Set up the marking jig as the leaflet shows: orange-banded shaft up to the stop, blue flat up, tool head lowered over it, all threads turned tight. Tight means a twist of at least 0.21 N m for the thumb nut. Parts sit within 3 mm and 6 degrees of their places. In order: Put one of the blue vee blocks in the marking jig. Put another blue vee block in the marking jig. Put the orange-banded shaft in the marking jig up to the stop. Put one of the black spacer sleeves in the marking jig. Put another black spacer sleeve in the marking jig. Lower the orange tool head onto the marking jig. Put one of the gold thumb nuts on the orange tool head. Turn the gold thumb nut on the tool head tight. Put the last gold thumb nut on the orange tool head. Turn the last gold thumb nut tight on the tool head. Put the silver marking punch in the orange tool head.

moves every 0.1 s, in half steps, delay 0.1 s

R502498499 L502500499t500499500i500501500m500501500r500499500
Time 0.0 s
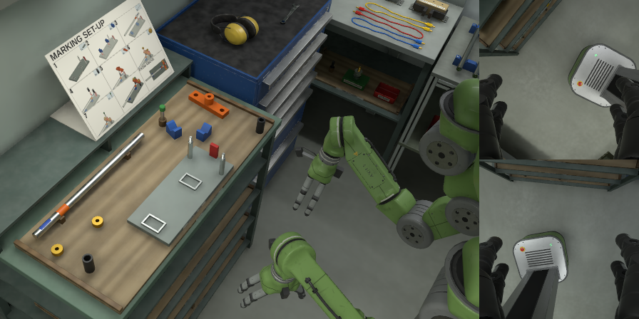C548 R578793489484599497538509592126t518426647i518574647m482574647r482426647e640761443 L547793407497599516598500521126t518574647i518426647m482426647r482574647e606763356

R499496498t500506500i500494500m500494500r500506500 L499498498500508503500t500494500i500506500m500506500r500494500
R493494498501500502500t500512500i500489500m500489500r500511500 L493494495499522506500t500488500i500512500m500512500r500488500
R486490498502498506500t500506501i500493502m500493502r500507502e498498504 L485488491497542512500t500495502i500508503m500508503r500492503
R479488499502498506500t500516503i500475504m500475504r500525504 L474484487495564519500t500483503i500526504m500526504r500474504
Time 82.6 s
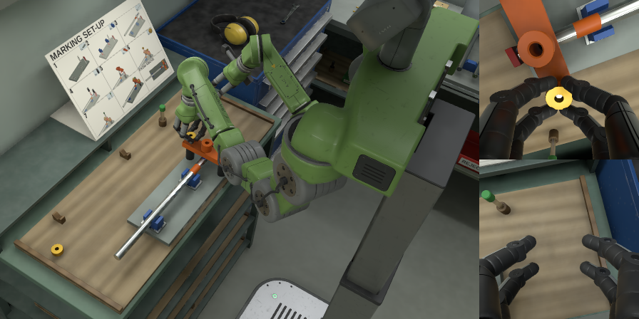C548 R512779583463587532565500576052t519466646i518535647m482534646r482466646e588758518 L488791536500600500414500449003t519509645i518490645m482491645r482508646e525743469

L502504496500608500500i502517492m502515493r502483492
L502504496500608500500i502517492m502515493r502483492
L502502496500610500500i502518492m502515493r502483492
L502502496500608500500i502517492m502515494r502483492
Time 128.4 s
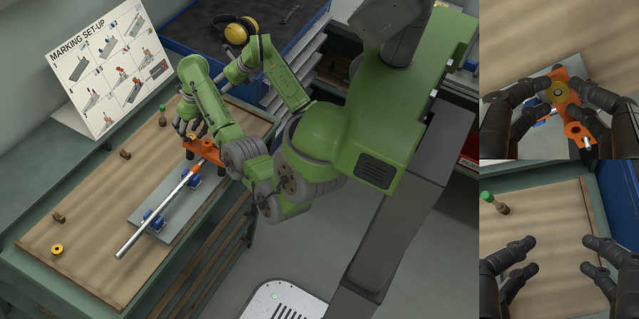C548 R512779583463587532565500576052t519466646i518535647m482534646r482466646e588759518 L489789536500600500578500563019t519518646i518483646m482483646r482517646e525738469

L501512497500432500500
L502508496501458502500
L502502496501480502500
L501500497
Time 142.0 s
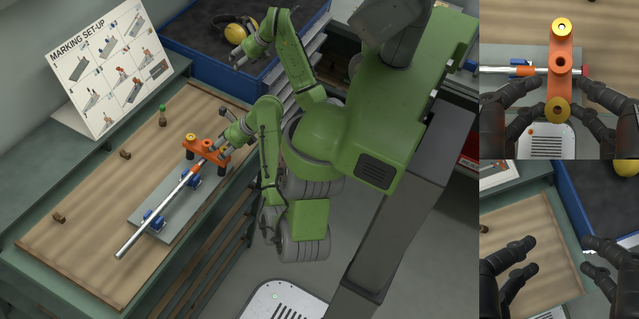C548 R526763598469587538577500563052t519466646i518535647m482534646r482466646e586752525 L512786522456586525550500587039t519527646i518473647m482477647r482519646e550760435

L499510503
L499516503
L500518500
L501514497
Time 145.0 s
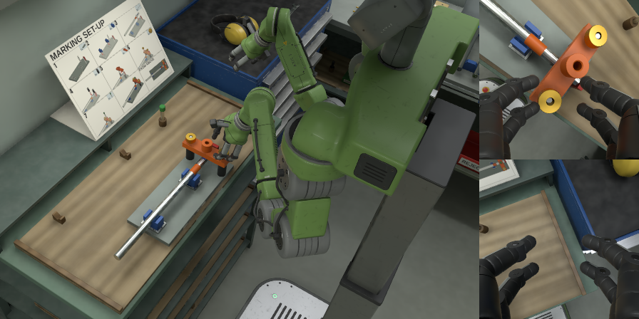C548 R526763598469587538577500563052t519466646i518535647m482534646r482466646e586752525 L512786522466592520478472594046t519531646i518469647m482468647r482531646e548760440

L502498496525394467500
L503500498521394469500
L502500496518394471500
L502498496514394473500
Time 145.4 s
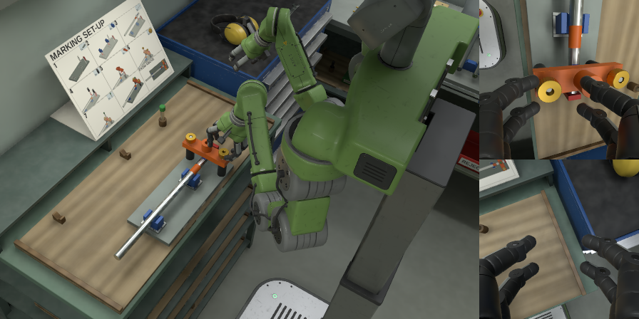C548 R526763598469587538577500563052t519466646i518535647m482534646r482466646e586752525 L513786522477596513413473542046t519531646i518469647m482468647r482531646e546759445

L502498496513396474500
L502500496509398476500
L501500495506396478500
L501500495504396479500
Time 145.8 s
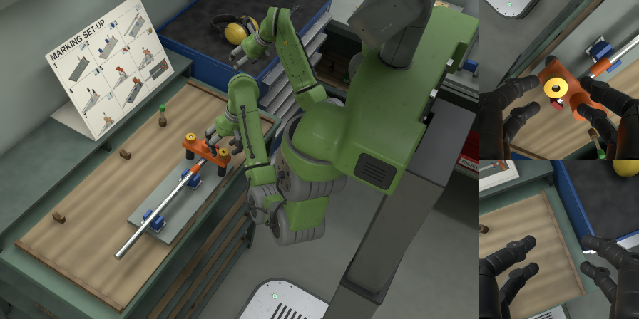C548 R526763598469587538577500563052t519466646i518535647m482534646r482466646e586752525 L514787521487599507407491464046t519531646i518469647m482468647r482531646e543759450

L501500497502400483500
L502500496498410485500
L502498496497424488500
L501498495498446492500
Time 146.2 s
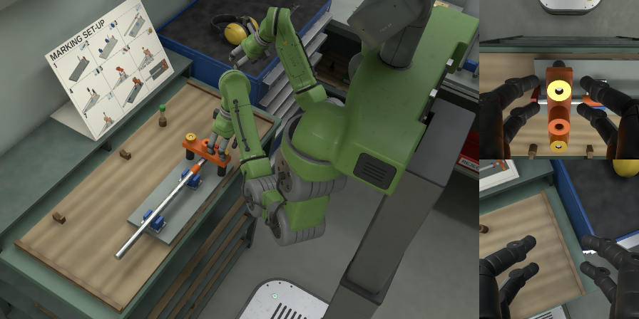C548 R526763598469587538577500563052t519466646i518535647m482534646r482466646e586752525 L514787521497600501454500411046t519531646i518469647m482468647r482531646e541754453

L501498495500466496500
L501498497501484497500
hold
hold
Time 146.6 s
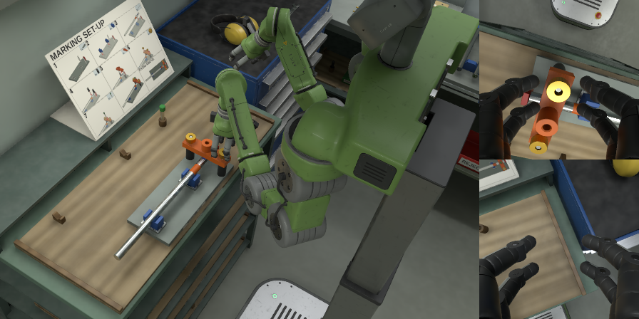C548 R526763598469587538577500563052t519466646i518535647m482534646r482466646e586752525 L514787521500600500475500403046t519531646i518469647m482468647r482531646e540752453

L501500497500498500500i500501500m500501500
L501500497500482500500t500494500i500506500m500507500r500494500
L502498496501464502500t500489500i500511500m500511500r500489500
L502498496501438502500t500492498i500512497m500512497r500488497
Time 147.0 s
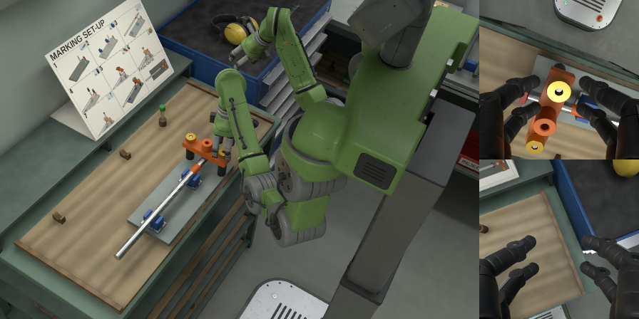C548 R526763598469587538577500563052t519466646i518535647m482534646r482466646e586752525 L514787521500600500485500401040t519528646i518472647m482472647r482528646e540752454

L501498497500416500500t500499500i500501500m500502500r500499500
L501498497500406500500t500498500i500502500m500502500r500498500
L501498497500402500500t500491498i500513496m500513496r500488497
L501500497500400500500t500500501i500501501m500501501r500500501
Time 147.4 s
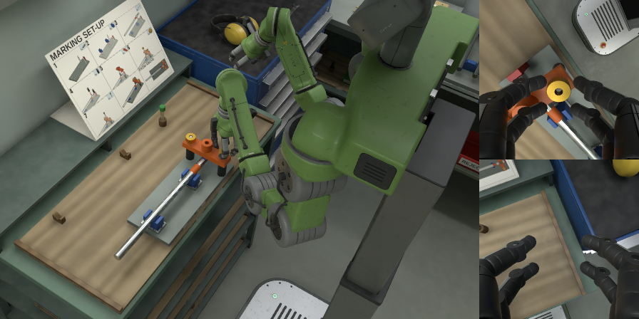C548 R526763598469587538577500563052t519466646i518535647m482534646r482466646e586752525 L514787521500600500546500411028t519522646i518478646m482478646r482522646e540752453

L501500497500402500500t500497500i500505499m500505499r500496499
L501500497500414500500t500503501i500494502m500494502r500505502
L501504497500430500500t500500501i500497501
L501514497501456502500
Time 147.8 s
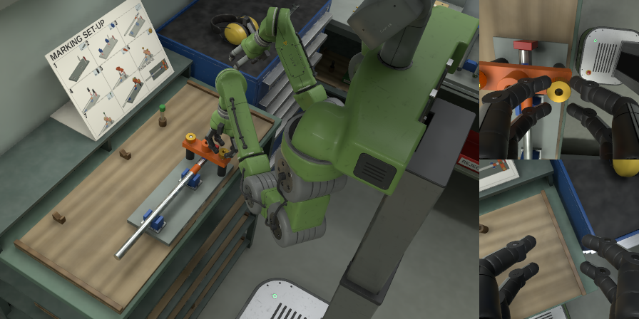C548 R526763598469587538577500563052t519466646i518535647m482534646r482466646e586752525 L514787521500600499592500461021t519519646i518482646m482483646r482518646e540752454

L501522497503480501500
L501516497
L500504496500500500500
hold
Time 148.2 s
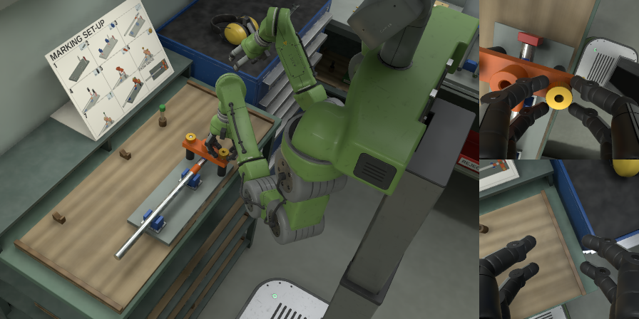C548 R526763598469587538577500563052t519466646i518535647m482534646r482466646e586752525 L514791521500600500597500475023t519520647i518481646m482480646r482520646e540756453

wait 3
Lt500498499
Lt500494499i500505500m500504500r500496500
hold
Lm500504500r500496500
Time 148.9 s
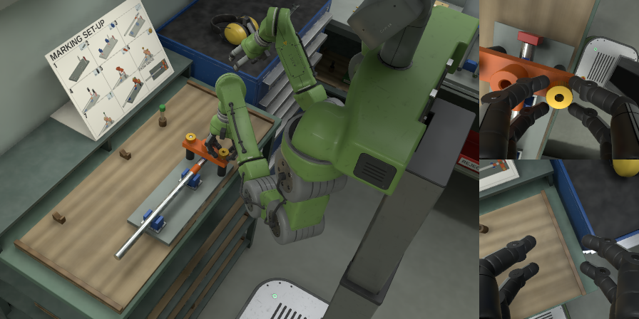C548 R526763598469587538577500563052t519466646i518535647m482534646r482466646e586752525 L514791521500600500597500475018t519516646i518482647m482481646r482518646e540756453

Lt500496500i500505500m500504500r500496500
Li500505500m500504500r500496500
Lt500501500i500505500m500504500r500496500
L501500497i500500499m500505500r500496500
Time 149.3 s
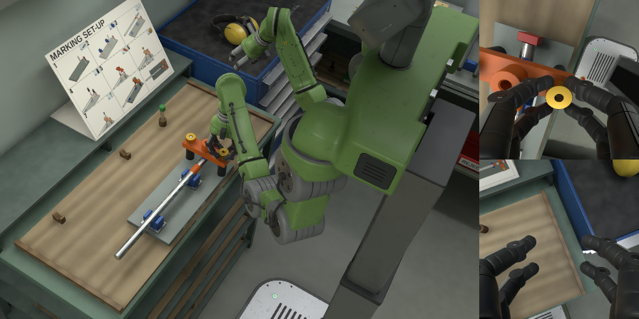C548 R526763598469587538577500563052t519466646i518535647m482534646r482466646e586752525 L514791521500600500597500475011t519513647i518487647m482486646r482514646e540755453

Li500499499m500505500r500496500
Lt500496499i500506498m500504498r500496498
Lt500492498i500511496m500508496r500492496
Lt500491497i500514495m500510495r500489495
hold
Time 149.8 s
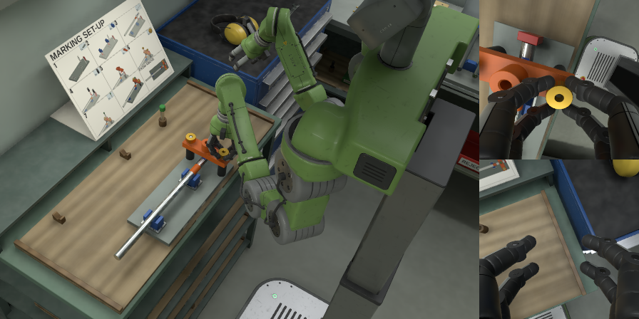C548 R526763598469587538577500563052t519466646i518535647m482534646r482466646e586752525 L514791521500600500597500475011t519514646i518487646m482489646r482512646e540756453

hold
hold
hold
L502498496500510500500t499494497i500513495m500509496r500490496
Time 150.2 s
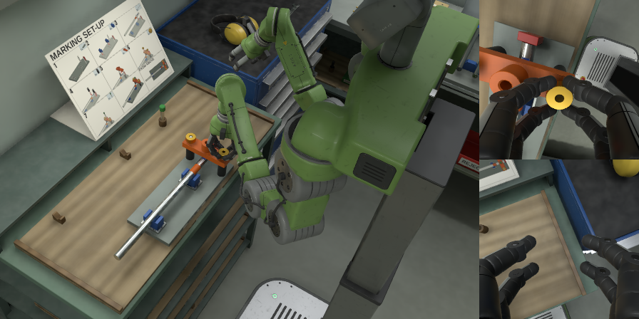C548 R526763598469587538577500563052t519466646i518535647m482534646r482466646e586752525 L514791521500600500597500475006t519511646i518489646m482490645r482510645e540756453

L502500496500548500500t499493497r500489495
L501502497500584500500t499492497i500515494m500511495r500488495
L502504496500600500500t499491496i500516493m500513494r500486494
L502504496500604500500t499490496i500518492m500514493r500485493
